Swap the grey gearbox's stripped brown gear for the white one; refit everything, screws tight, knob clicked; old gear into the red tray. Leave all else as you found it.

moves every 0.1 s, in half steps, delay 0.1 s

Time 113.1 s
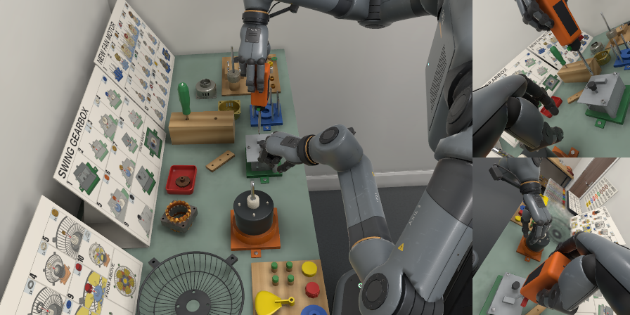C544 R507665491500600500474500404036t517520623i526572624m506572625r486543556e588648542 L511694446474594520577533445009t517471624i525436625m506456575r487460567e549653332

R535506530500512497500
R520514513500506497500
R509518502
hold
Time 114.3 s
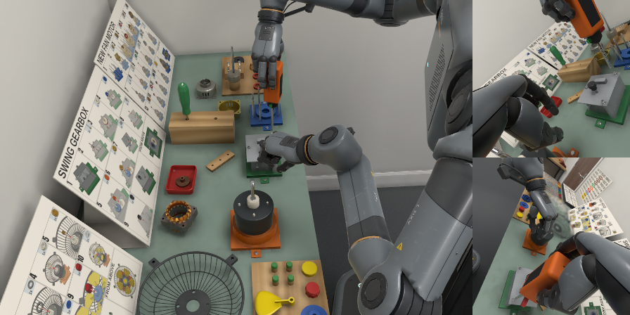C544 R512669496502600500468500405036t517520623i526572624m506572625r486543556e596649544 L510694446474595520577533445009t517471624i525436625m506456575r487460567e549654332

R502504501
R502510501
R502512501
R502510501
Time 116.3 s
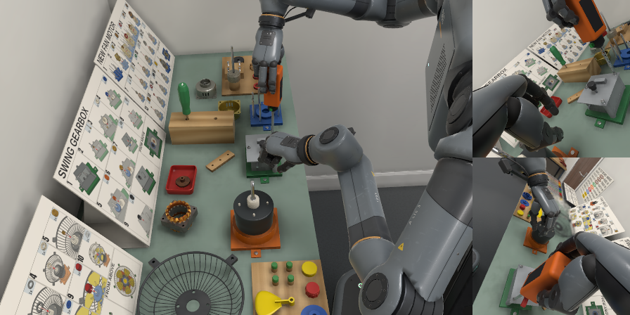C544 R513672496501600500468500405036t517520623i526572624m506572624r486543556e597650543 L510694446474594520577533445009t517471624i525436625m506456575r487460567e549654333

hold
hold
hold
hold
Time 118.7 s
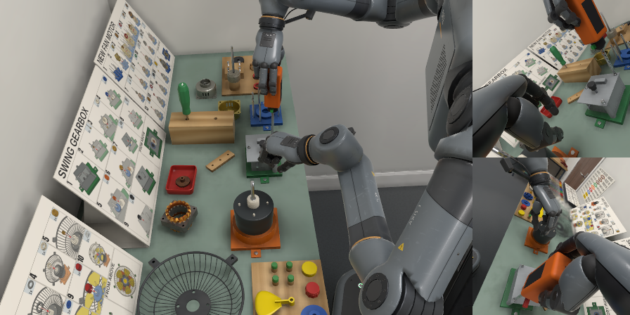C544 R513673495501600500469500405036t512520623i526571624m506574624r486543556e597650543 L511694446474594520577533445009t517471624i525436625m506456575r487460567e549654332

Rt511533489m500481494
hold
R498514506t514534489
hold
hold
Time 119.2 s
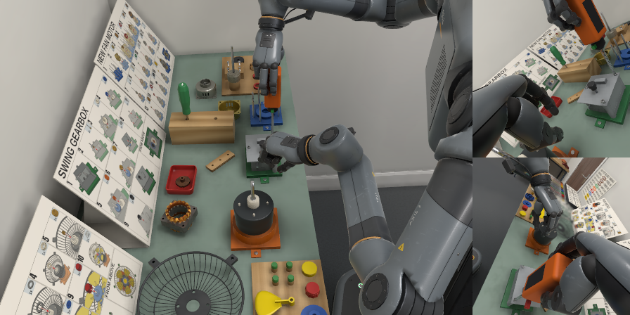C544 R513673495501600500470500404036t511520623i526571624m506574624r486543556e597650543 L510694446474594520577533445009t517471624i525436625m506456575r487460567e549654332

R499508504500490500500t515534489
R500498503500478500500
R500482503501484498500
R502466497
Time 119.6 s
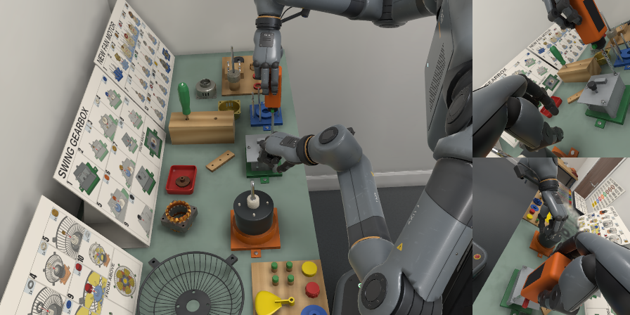C544 R513673496502600500483500401036t517520623i526572625m506573625r486543556e594649543 L510694446474595520577532445009t517471624i525436625m506456575r487460567e549654332

R502456476500506500500
R501450450499512502500t503534489
R503456426500516503500
R506488415501516498500
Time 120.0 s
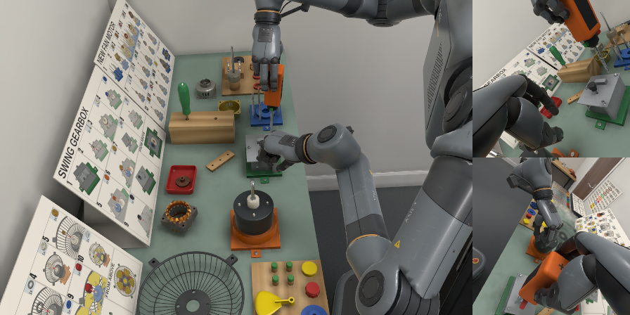C544 R513666487502600500476500403036t519520623i526572625m506572625r486543556e590649542 L510694447474595520577533445009t517471624i525436625m506456575r487460567e549653333

R500500423501514498500
R496504441501512498500
R499512466498508499500
R504518485
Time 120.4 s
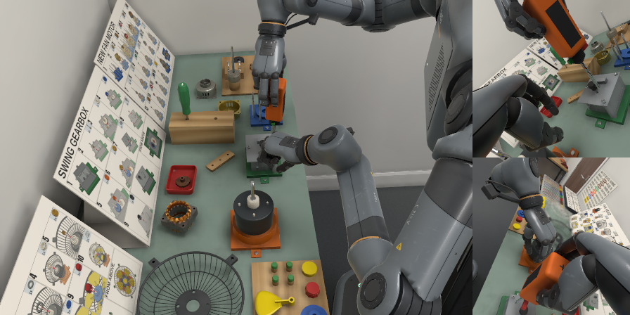C544 R512667473504600500468501405036t518520623i526572625m506573625r486543556e587651539 L510694446474595520577532445009t517471624i525436625m506456575r487460567e549654333

R505512494
R501504498t503534490m500483494
hold
hold
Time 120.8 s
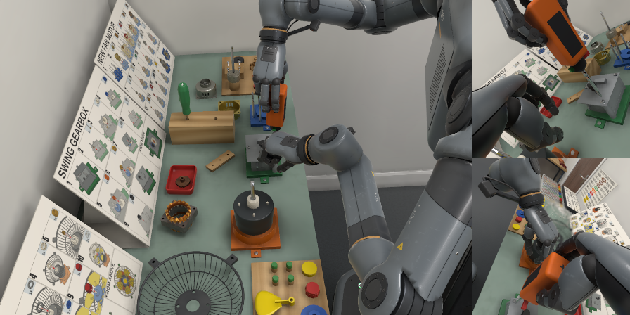C544 R513669473503600500468501405036t518520624i526571624m506573625r486543556e588652538 L510694446474595520577533445009t517471624i525436625m506456575r487460567e549654333

Rt504534489
hold
R502498497
R505502491
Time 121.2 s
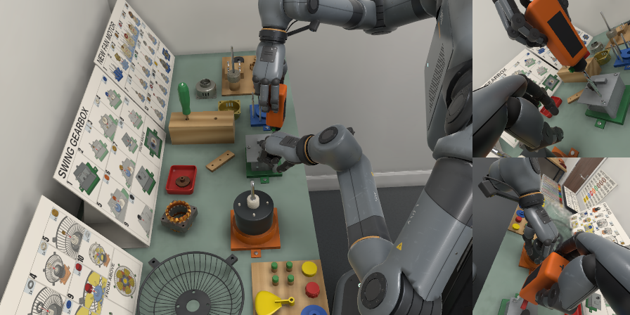C544 R513669472503600500468501405036t519520624i526572625m506572625r486543556e588652538 L510694446474595520577533445009t517471624i525436625m506456575r487460567e549654333

R505506491
R504510495
R501508498
hold
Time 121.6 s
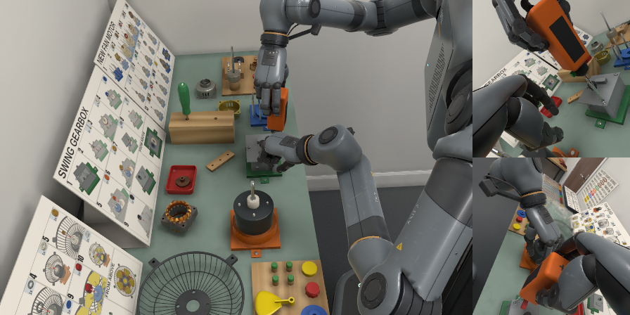C544 R514671471503600500468501405036t519520624i526572624m506572625r486543556e588653538 L510694446474595520577533445009t517471624i525436625m506456575r487460567e549654332

hold
hold
R500512500
R502520501
R502520501
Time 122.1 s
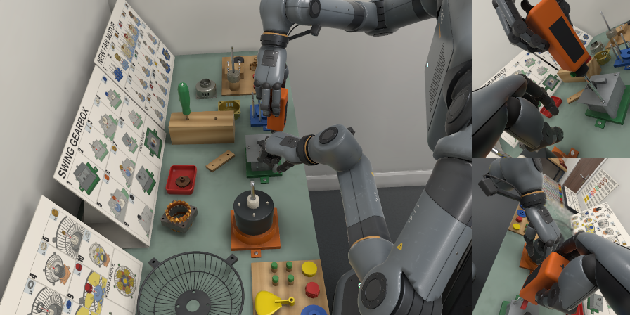C544 R513671471503600500468500405036t519520624i526572624m506572625r486543556e588653538 L510694446474594520577533445009t517471624i525436625m506456575r487460567e549653333

R500520503t501533489
hold
hold
hold
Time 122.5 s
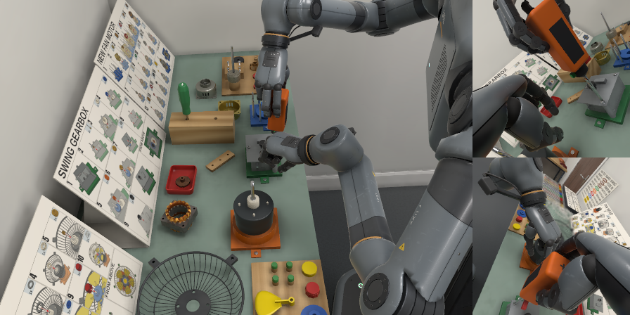C544 R514671471502600500468500405036t518520623i526571624m506573625r486543556e588653538 L511694446474594520577533445009t517471624i525436625m506456575r487460567e549654333

hold
hold
hold
hold
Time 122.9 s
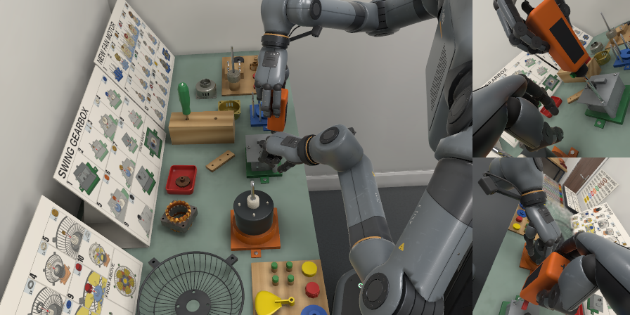C544 R514671471502600500468500405036t517520623i526571624m506573625r486543556e588653538 L511694446474594520577533445009t517471624i525436625m506456575r487460567e549654333

hold
R500516503
hold
hold
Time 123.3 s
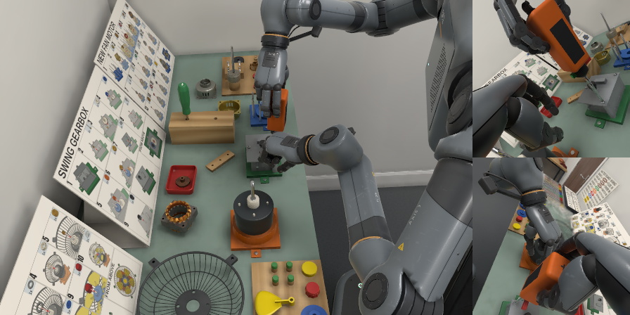C544 R514671471502600500468500405036t517520623i526571624m506573625r486543556e588653538 L510694446474594520577533445009t517471624i525436625m506456575r487460567e549654333

hold
hold
hold
hold
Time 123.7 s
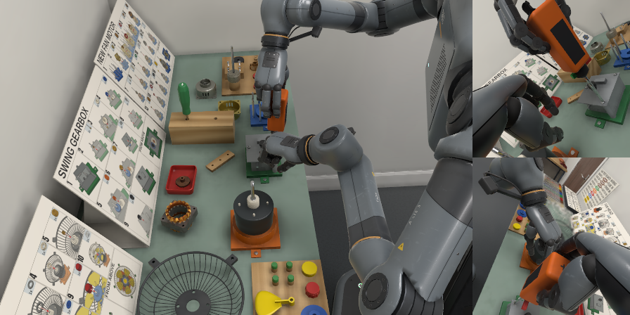C544 R514672471503600500468501405036t517520623i526571624m506573625r486543556e588653538 L510694446474594520577533445009t517471624i525436625m506456575r487460567e549654333

hold
hold
R499514504
hold
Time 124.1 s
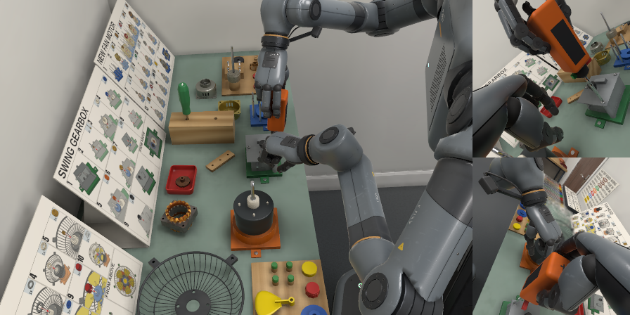C544 R514672471503600500468501405036t517520623i526571624m506573625r486543556e588653538 L510694446474594520577533445009t517471624i525436625m506456575r487460567e549654333

R500514503
hold
R500514503
hold
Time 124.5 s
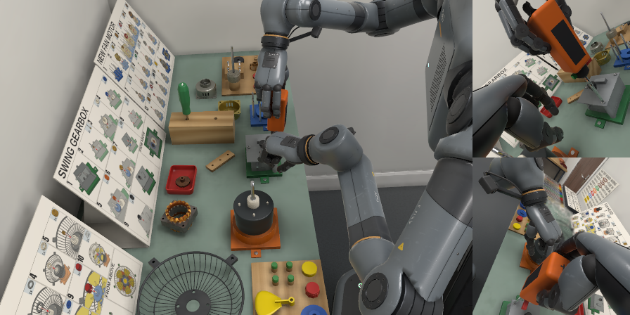C544 R514672471503600500468500405036t517520623i526571624m506573625r486543556e589653538 L510694446474594520577533445009t517471624i525436625m506456575r487460567e549654332

hold
R500514503
R499514502
hold
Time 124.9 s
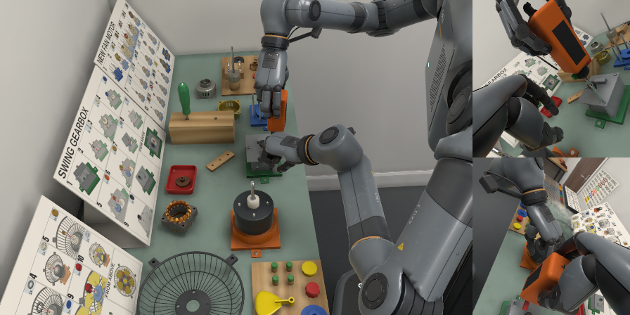C544 R514672471503600500468500405036t514520623i526571624m506574625r486543556e588653538 L510694446474594520577533445009t517471624i525436625m506456575r487460567e549654332

Rt509533490m500480493
hold
Rt515533490
hold
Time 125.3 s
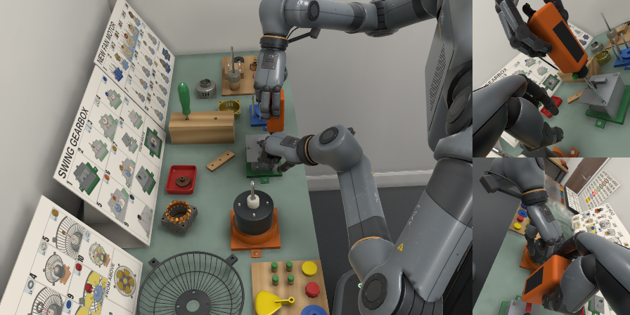C544 R513672471503600500470501405036t508520622i526569624m506575625r486543556e588653538 L510694446474594520577533445009t517471624i525436625m506456575r487460567e549654332

Rt517534490
R500514503
R498516503
R498516503t518535490
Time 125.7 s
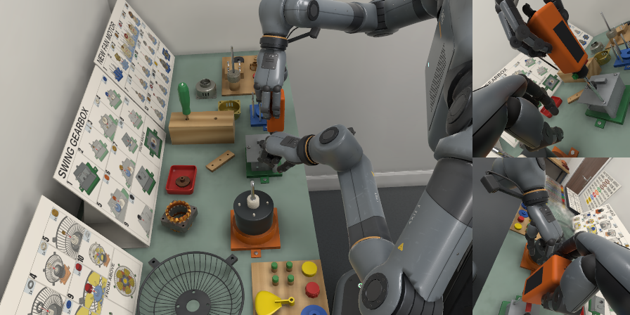C544 R513672471503600500470500405036t510520623i526569624m506575625r486543556e588653538 L510694446474594520577533445009t517471624i525436625m506456575r487460567e549654332

R498516503
hold
Rt519535489
hold
hold
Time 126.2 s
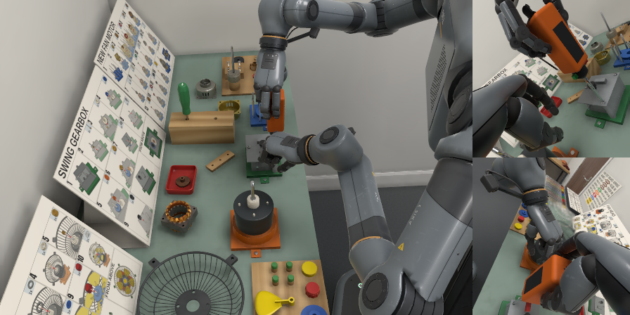C544 R513672471502600500470501404036t511519623i526569624m506575625r486543556e587653538 L511694446474594520577533445009t517471624i525436625m506456575r487460567e549654333

hold
R502510501501492498500t519536488
R503502502501478498500
R504486501498486499500
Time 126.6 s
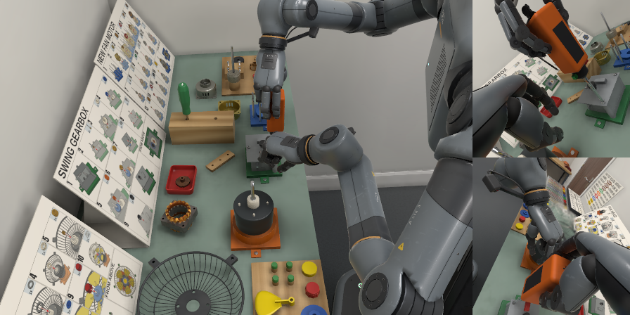C544 R513672471503600501478501403037t515519623i526570624m506574625r486543556e585652537 L510694446474594520577533445009t517471624i525436625m506456575r487460567e549654333

R507468498498498499500
R508448499
R506428499t502534489m500482494
R493420509
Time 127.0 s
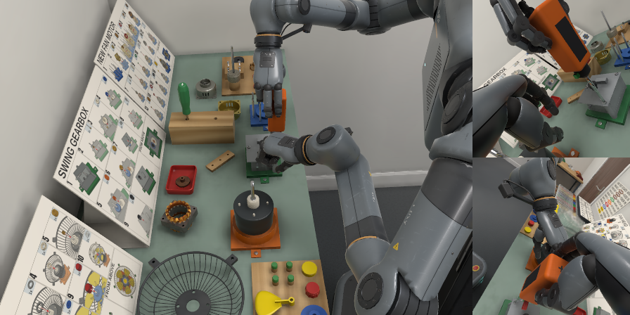C544 R513669472505600501483501401037t523519624i526572625m506574626r486543556e583650538 L509695447474595519577532445009t517471624i525436625m506456575r487460567e549654332

R476432527e472478500
R453468549500504497500
R435482566498504496500
R430486572497504498500t502534489m500481493
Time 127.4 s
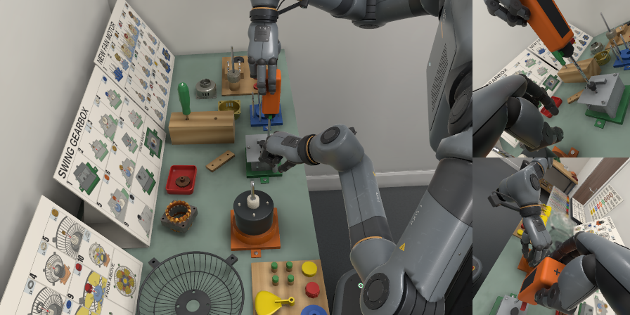C544 R506656479504600500481500402037t520519624i526571625m506574626r486543556e577644538 L511694446474594520577533445009t517471624i525436625m506456575r487460567e549654333

R434486570
R437490570500498500500
R436500567500494500500
R434512567498492499500t503534489
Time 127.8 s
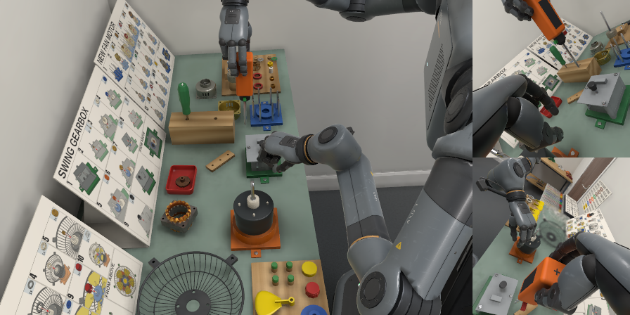C544 R491654495505600498481499402037t520519624i526571625m506574625r486543556e568638536 L510694446474594520577533445009t517471624i525436625m506456575r487460567e549654333

R432520569498492499500
R436524567500490500500
R444522560500490500500
R461522543502494501500
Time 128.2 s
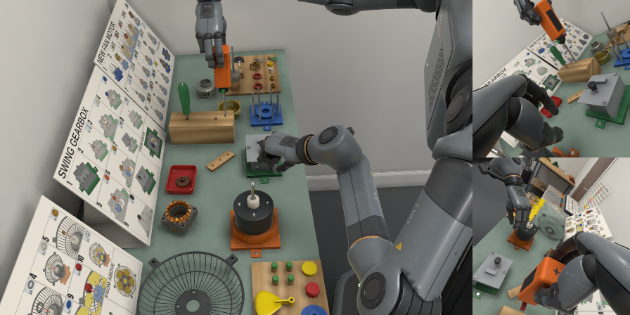C544 R476659510507600496488497401037t521519624i526571625m506574625r486543556e556629529 L510694447474595519577533445009t517471624i525436625m506456575r487460567e549654333

R474524526502496501500
R489526514
R498526506
R502516501t503534489
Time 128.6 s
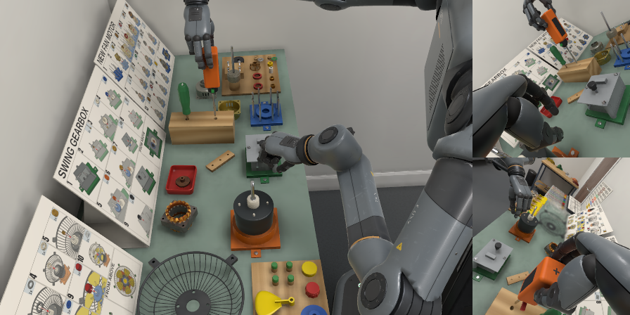C544 R471665515507600496491497400037t521519624i526571625m506574625r486543556e552626525 L510694446474595520577533445009t517471624i525436625m506456575r487460567e549654333

hold
R500496500502500501500
hold
hold
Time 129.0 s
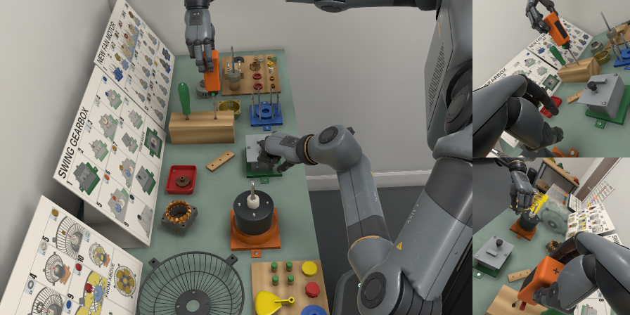C544 R471667515507600497491497400037t523519624i526571625m506574625r486543556e552626525 L510694446474595520577533445009t517471624i525436625m506456575r487460567e549654333

R500496503
R499498507
R501506506
R502518501
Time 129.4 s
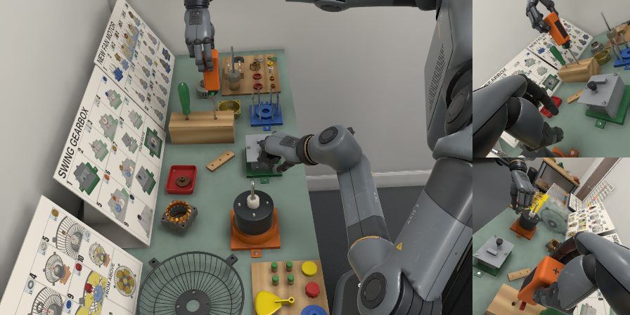C544 R471667516507600497491497400037t523519624i526571625m506574625r486543556e552626525 L510694446474595520577533445009t517471624i525436625m506456575r487460567e549654333

R501526498
R501532498
R502546501
R499556502
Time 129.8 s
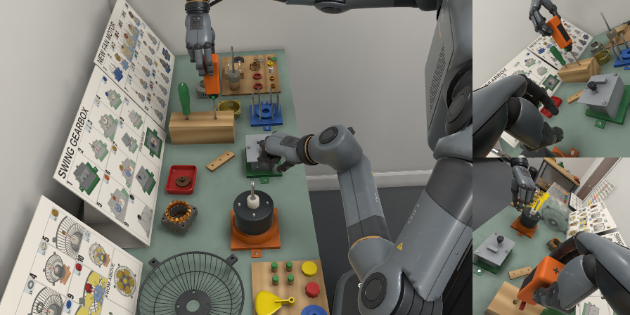C544 R472674516507600497491497400037t523519624i526572625m506574625r486543556e552628524 L510694446474594520577533445009t517471624i525436625m506456575r487460567e549654332

R498546499
R501534498
R501516498
hold
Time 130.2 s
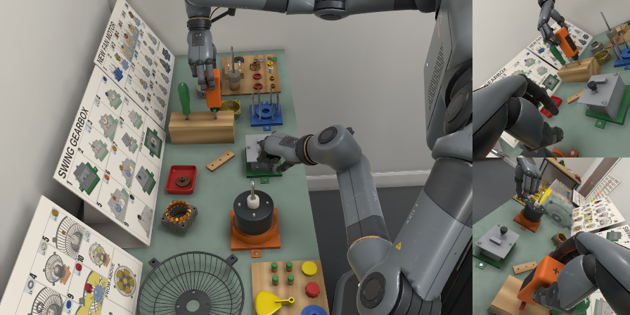C544 R471683516507600497491497400037t523519624i526572625m506574625r486543556e551630522 L510694446474595520577533445009t517471624i525436625m506456575r487460567e549654333

hold
hold
R502500501t500526493i499487497m500487496
Rt500509499i500496499m500495499
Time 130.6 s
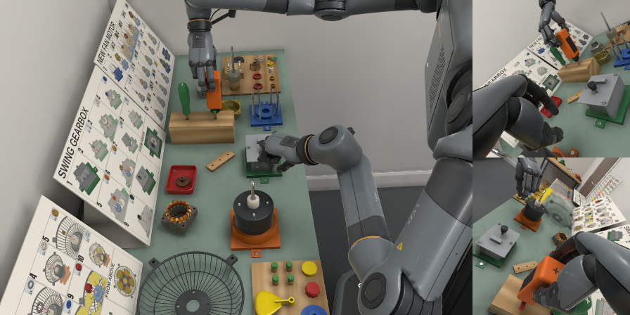C544 R471683516507600497491497400037t523519624i526572625m506574625r486543556e551630522 L510694446474595520577533445009t517471624i525436625m506456575r487460567e549654333

Rt500499500i500501500m500501500
R500502500t500499500i500501500
Rt500499500i500502500m500502500
Rt500499500i500502500m500502500
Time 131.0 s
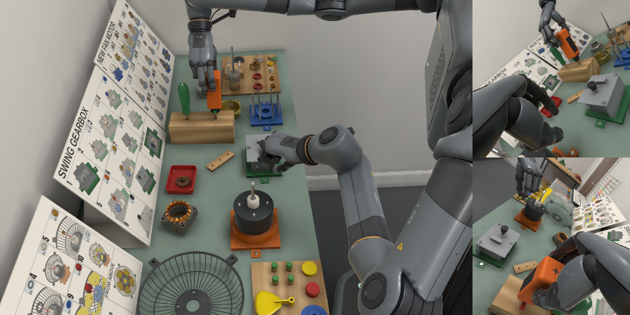C544 R471683516507600497491497400041t523517624i526573625m506575625r486543556e551630522 L510694446474595520577533445009t517471624i525436625m506456575r487460567e549654332

R500500500t499495500i501506500m500505500r500499502
Rt496491499i501510500m500510499r500499505
Rt495491499i501510500r500498506
Rt496495500r500498506
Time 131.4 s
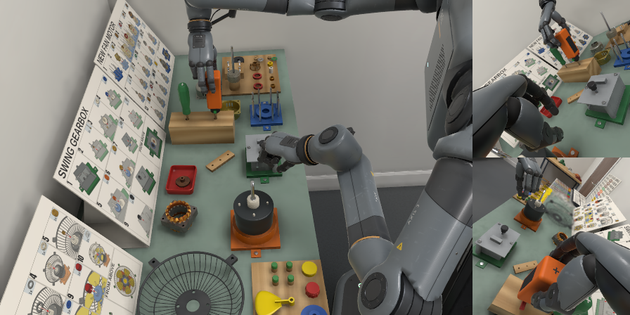C544 R471683516507600497491497400056t521510624i527582625m506583625r487542560e551630522 L510694446474595520577533445009t517471624i525436625m506456575r487460567e549654333

Rt497498500r500499505
hold
R500496500r500500502
R500482500
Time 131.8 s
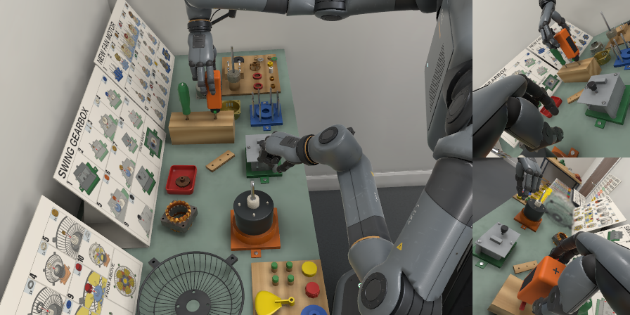C544 R471683516507600497491497400063t517507623i527586625m506586624r487540566e551630522 L510694446474595520577533445009t517471624i525436625m506456575r487460567e549654333

R500462500
R502440501
R503426502
R514424514t500501500
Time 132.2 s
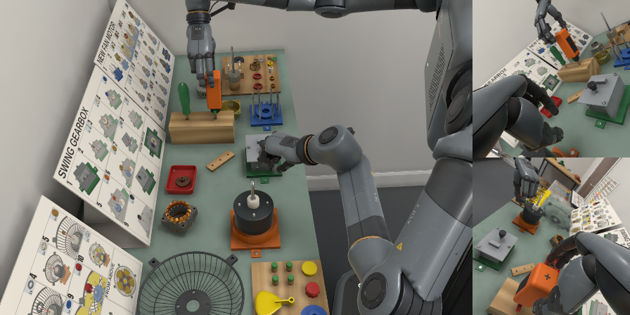C544 R471673516507600497491498400063t517507623i527586625m506586624r487540566e552628525 L510694446474595520577533445009t517471624i525436625m506456575r487460567e549654332

R526432528e521486535
R538450543e529490541
R543468549e530496539
R534482540
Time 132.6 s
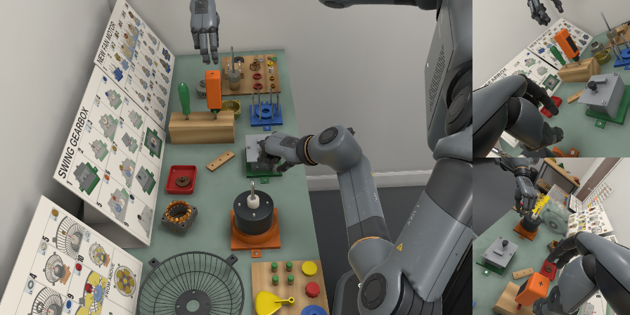C544 R477660523506600497491498400062t517508623i527586625m506586624r487540566e559626533 L510694446474595520577533445009t517471624i525436625m506456575r487460567e549653332

R523488526
R510494510
hold
R500500500
